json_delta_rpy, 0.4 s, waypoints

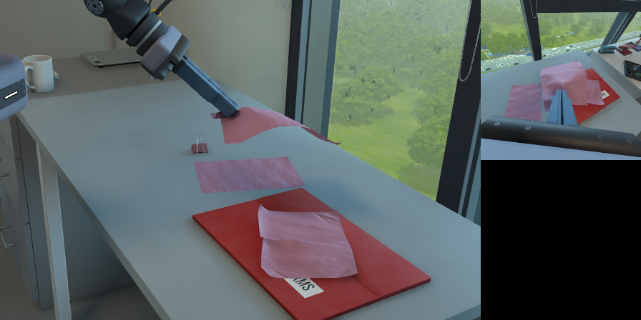R 427 313 198, 73 15 -66, 20 -98 -1, 2. Camera 699 -669 556, -22 88 -41, 97 26 3

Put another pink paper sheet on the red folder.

{"arm": {"position": {"x": 90.6, "y": -56.3, "z": -5.8}, "rotation": {"roll": 0.1, "pitch": -2.0, "yaw": -25.1}, "grip": 0.04}}
